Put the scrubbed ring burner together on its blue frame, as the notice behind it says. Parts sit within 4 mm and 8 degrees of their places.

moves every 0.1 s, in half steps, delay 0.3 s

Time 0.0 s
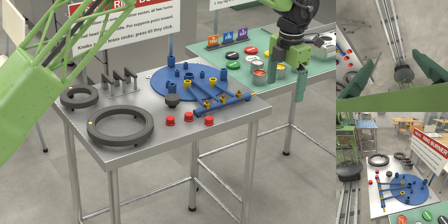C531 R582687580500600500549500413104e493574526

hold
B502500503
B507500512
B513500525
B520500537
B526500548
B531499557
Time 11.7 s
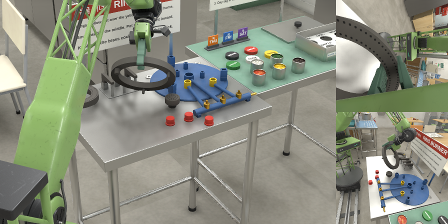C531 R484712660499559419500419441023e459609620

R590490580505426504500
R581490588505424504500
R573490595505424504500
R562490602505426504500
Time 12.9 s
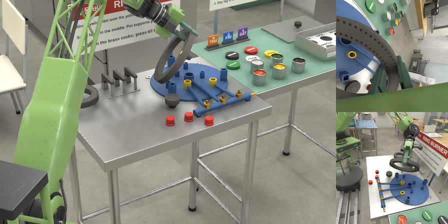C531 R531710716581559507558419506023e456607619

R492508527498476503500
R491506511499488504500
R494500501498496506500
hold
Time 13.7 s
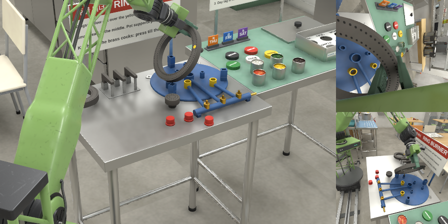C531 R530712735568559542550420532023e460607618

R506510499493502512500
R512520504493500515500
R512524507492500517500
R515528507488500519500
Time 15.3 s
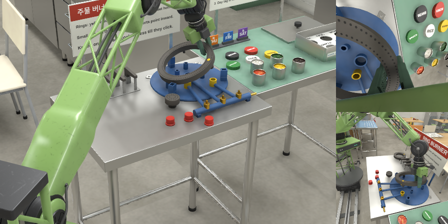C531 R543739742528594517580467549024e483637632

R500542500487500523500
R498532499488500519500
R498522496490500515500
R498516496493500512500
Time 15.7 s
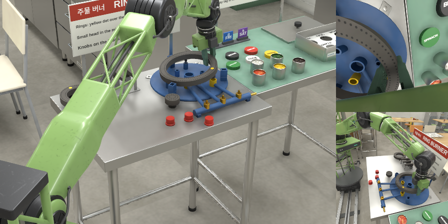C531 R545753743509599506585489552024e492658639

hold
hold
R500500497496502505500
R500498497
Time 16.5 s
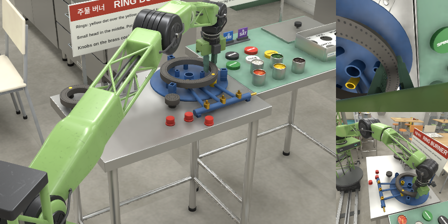C531 R545759743499600500585501552023e496670642

R500506497
hold
hold
R500494500
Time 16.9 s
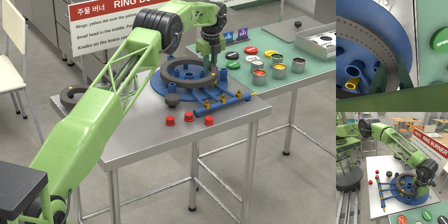C531 R545759743499600500585501552025e496670642

R500474500
R497446500
R489414494500502500500
R474398487500506500500
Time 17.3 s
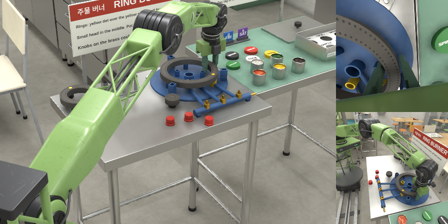C531 R545760743499600499585502552036e496671642

R453404476500510500500
R433424465500514500503
R415452456500518500500
R400476450498522499504
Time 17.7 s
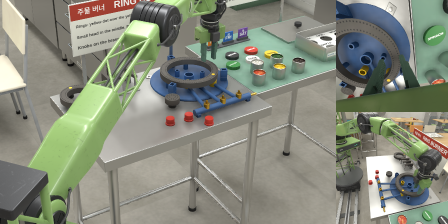C531 R542743742499600499586502551036e494660640

R392500446498524499500
R392512443499524502500
R392518443499524502500
R391520445500524500503
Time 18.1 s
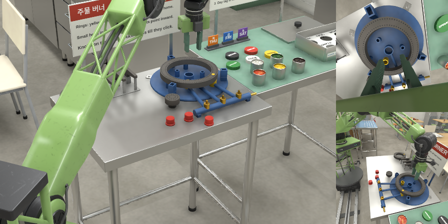C531 R524732733499600500592501539040e482635631

R389518444500522500500
R390518442499522502500
R392520443499524502500
R392520443497524500503
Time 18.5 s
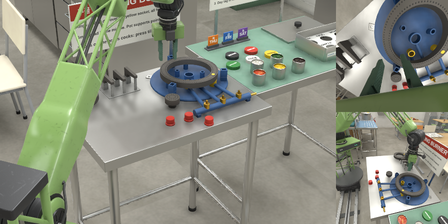C531 R500736720499600500598501521043e468617624

R391520445497524500500
R391520445500524500500
R392518443500522500500
R392520443499522502500
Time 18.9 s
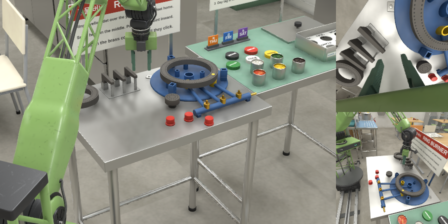C531 R476740707499600500600501503046e455606618

R400522450499522502500
R410520455499520502503
R435520467499514502500
R459518478500508500500
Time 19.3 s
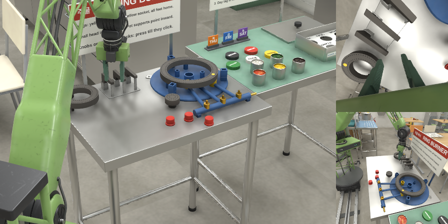C531 R450745694499600500599501483046e438598614

R480510490500504500500
hold
R500500500
hold
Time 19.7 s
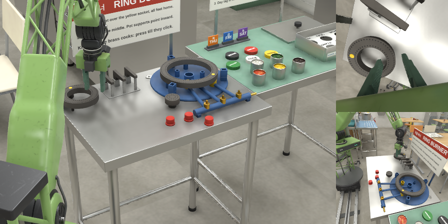C531 R438749687499600500597501474049e433597613

R500500500
hold
hold
R502500501
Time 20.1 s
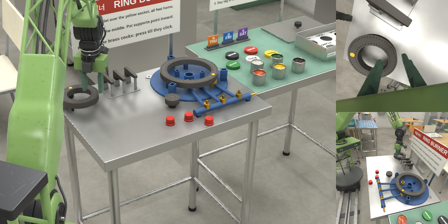C531 R437749687499600500596501474049e432597613

hold
hold
hold
R500514500
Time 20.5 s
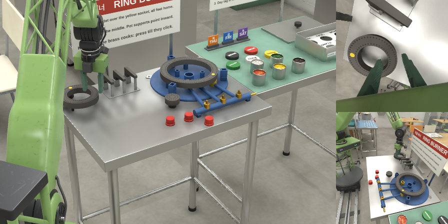C531 R437749687499600500597501474049e432597613

R502530501
R502546501
R500550500
R500542500501500498500
R500528500501500498460
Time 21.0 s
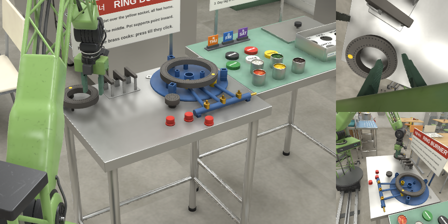C531 R437752687499600500597501474049e432599615

R500514500500500500460
R500506500500500500460
R500500500500500500460
R500498500500500500471
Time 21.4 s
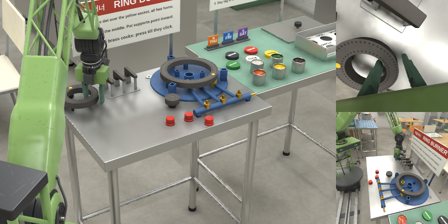C531 R437761687500600500597500474049e432604620

R500498500
R500494500
R500476500
R503450502500498500500
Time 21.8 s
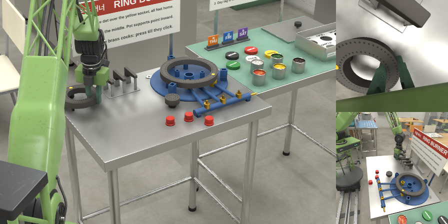C531 R437762687500600500597500474025e432605620

R517420514500488503500
R536400526502478504500
R562408544502462504500
R581434556500448503500
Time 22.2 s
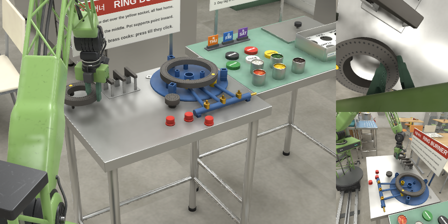C531 R437757687501600499597499475025e432602618

R595468570500440503500
R597482574502436501500
R594494574502432501500
R592502574500432503500
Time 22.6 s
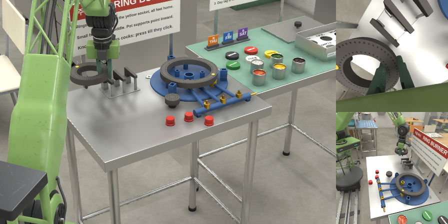C531 R450740696500600499600500503025e439598613

R589504572500432503500
R587504571502430501500
R583502565502430501500
R580504563499430502500
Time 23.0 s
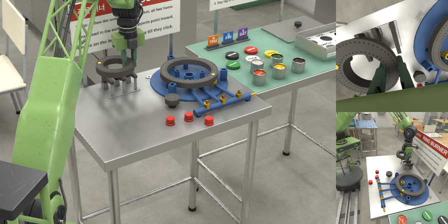C531 R471738712500600499585500552025e451608621

R578504559499428502500
R576504555499426502500
R577506550499428502500
R578510546500428500500
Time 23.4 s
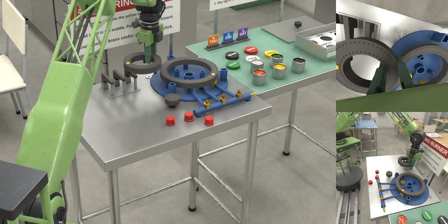C531 R490740727500600500546500589025e462622629

R573520540500430500500
R566528529500436500500
R545538520497456500500
R525534510498478499500
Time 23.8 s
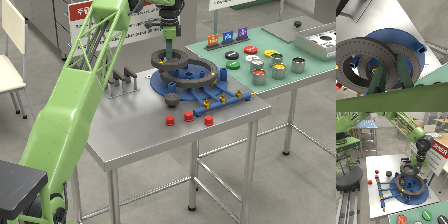C531 R507742738500600500490500600025e472637636

R508522503498492499500
hold
hold
R500494497497500498500
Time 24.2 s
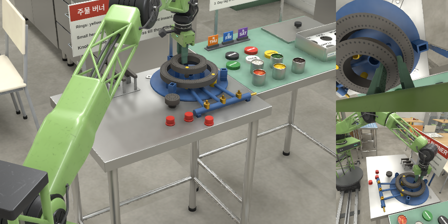C531 R518750744499600500456499590025e479650641

hold
R498498499
R500506497495500496500
R500514497
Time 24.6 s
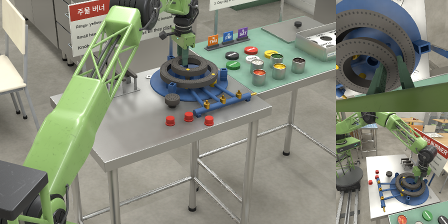C531 R518751743499600500456499590025e479650641

R500518497
R500520497
R500518497
R500514497
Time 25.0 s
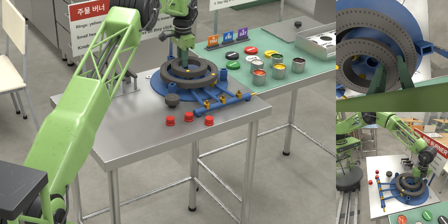C531 R518753743500600499456501590025e479651642

hold
R501498498
hold
hold
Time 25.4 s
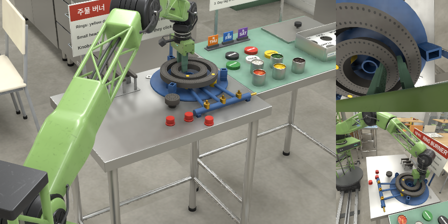C531 R518758743500600499456501590025e479653642

R500502500500500500510
R498502499500500500508
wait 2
R500496500
R500478500
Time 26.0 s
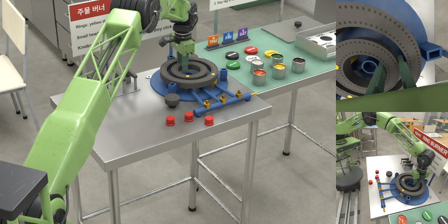C531 R518758743500600500456500590033e480653642

R500456497500502500500
R499436492500506500500
R496430476500516500508
R491440447500538500500
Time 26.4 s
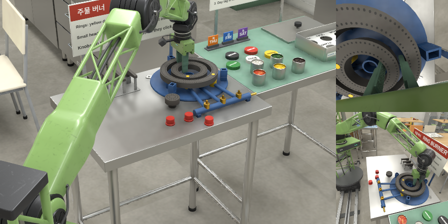C531 R518757743500600499456501590033e479653642

R486458420500558500515
R482482402498572499500
R481500391498580499510
R479510387500582500500
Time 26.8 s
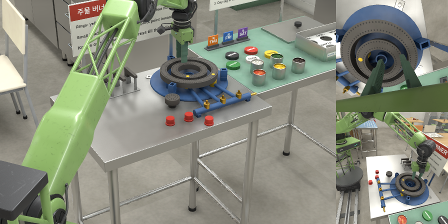C531 R517743737500600500470501595041e478640636

R481514388499582502510
R481518391499580502500
R482520397500576500506
R483516408500566500500
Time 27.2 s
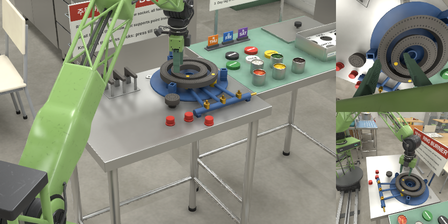C531 R513742714501600500527500596058e475619623

R487516429499554502500
R491516453497536500500
R497514472498522499500
R497506488
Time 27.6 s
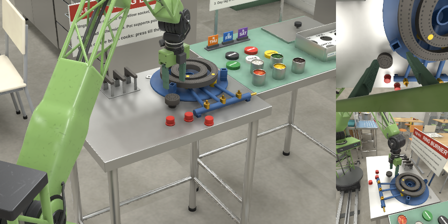C531 R509746692500600500575500567072e474606612

R500500497499502502503
R500500500
hold
hold
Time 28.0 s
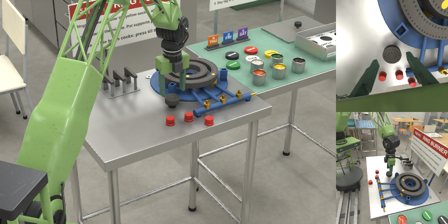C531 R508748684500600500586500551072e474604609

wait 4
R498500499
hold
hold
hold
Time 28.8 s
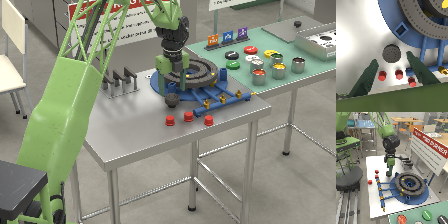C531 R508748684500600499586501551075e474604609

R500522500501500498500
R500544503
R500550503
R500542500502500501460
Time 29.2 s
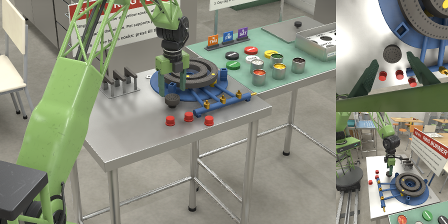C531 R507749684500600499586501551075e474604609

R498524499502500501460
R500508500500500500460
R500498500500500500460
R502498501500500500490
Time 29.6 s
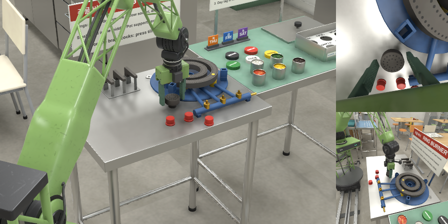C531 R507759684500600500586500551067e476609613

R500498500500500500490
R500494500500500500490
R502474501
R502450507
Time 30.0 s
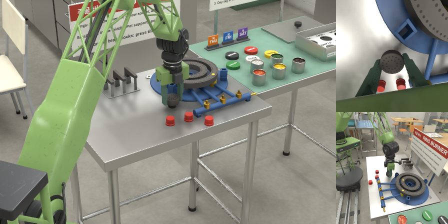C531 R507759685500600500586500551053e476610614

R509424527
R519414553
R532432586
R539458609
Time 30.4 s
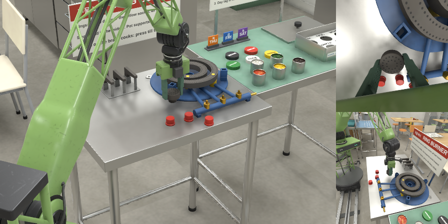C531 R508751686500600500586500551052e476607612

R543488620
R543502620
R541518613
R535532598
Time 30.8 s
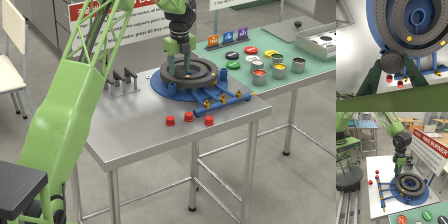C531 R515739706499600499586501551052e476611615

R522538563
R511536531
R503520510
hold
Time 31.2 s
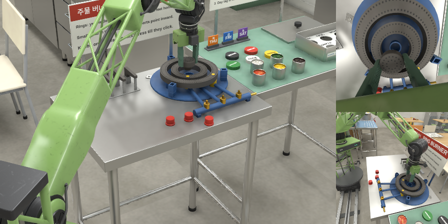C531 R523744728499600499586501551052e481632630

hold
hold
R502508501
R502516501
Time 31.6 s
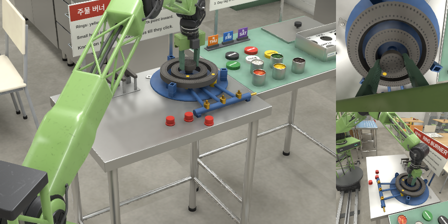C531 R524748731500600500586500551052e483638633

R500522500
R500520500
R500518500
R500518500
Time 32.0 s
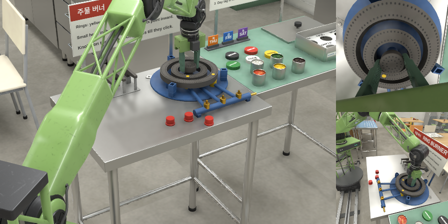C531 R524750731500600500586501551052e483639634

hold
R500502500
hold
hold
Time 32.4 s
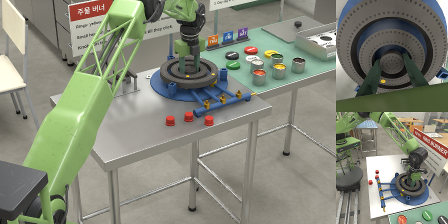C531 R524755731500600500586500551052e483641635

R500500500500500500510
R500500500500500500508
hold
hold
R498498499
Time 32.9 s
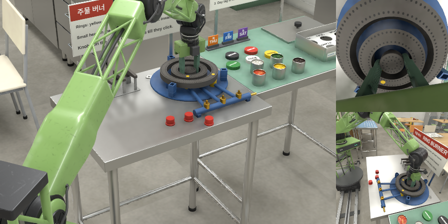C531 R524755731500600500586500551055e483642635

R498480499
R497460500
R484444498503500500497
R462442496506500502492
R429450490509500505500
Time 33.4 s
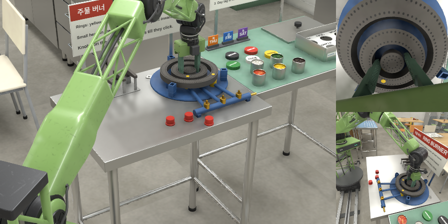C531 R524753731500600500586500551061e483641634

R400470488511500506493
R384484486512500507500
R380494485513500510493
R383500484513500510500
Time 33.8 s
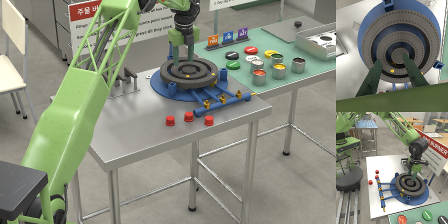C531 R515742730498600504586500551053e478630630

R383502484514498508495
R391506486512498507500
R407508488509500507500
R432510493508500506500
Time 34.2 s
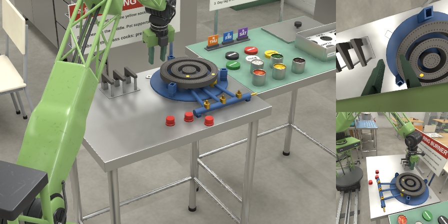C531 R490740726492599514586500551039e465616624

R459510494505500504500
R481506498
hold
hold
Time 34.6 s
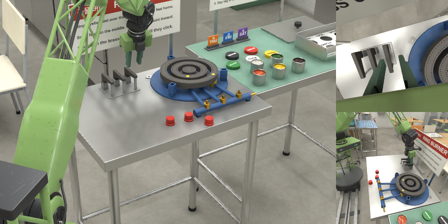C531 R470742724488597522586499551034e455610621

hold
R500526500
R500548503501502498500
R500556503
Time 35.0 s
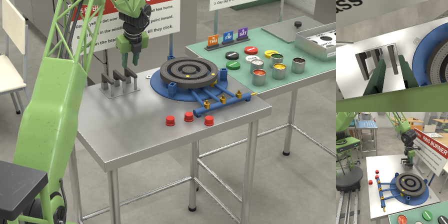C531 R467742723487597522586500551034e454609621

R500544500501500498466
R500526500
hold
hold
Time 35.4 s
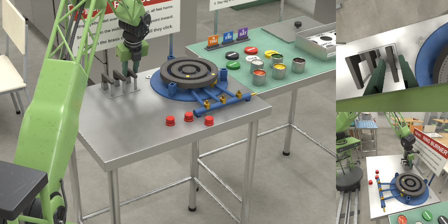C531 R467752724488597523586499551034e455613624

hold
hold
R500496500
R500480500
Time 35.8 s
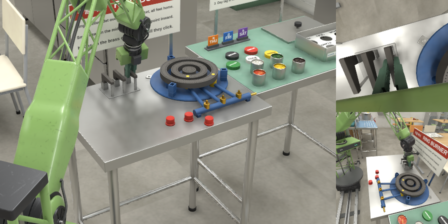C531 R467754724488597523586498551011e455615626

R502460501
R511442506
R523436516
R548444535500500500500
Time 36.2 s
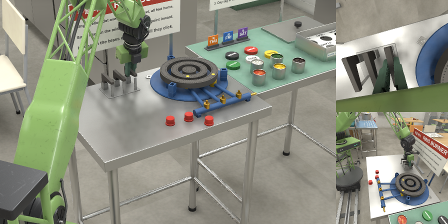C531 R467751724488597523586498551011e455614625

R572462554
R588482566
R592490567502500501500
R591498569
